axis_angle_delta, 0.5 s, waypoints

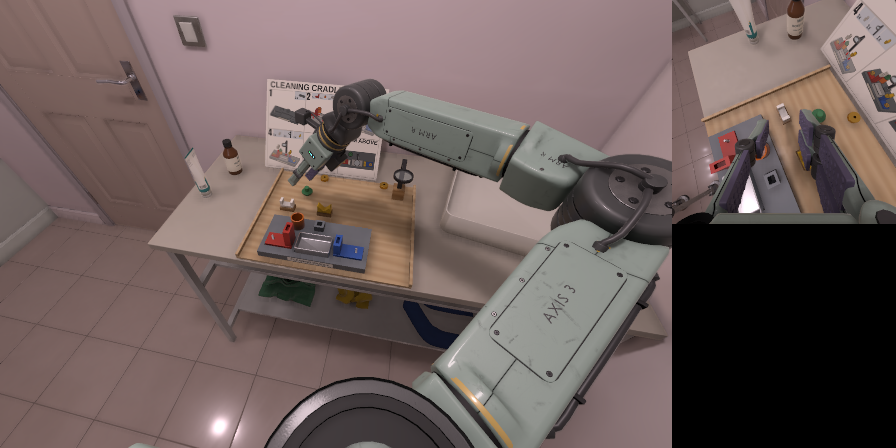R 736 242 144, 16 55 -82, 93 -35 -6, 36. Camera 232 21 569, 65 18 -74, 26 -96 0

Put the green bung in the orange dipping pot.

position: 7.4 1.9 -6.0; rotation: -0.21 0.02 -0.98 24.9
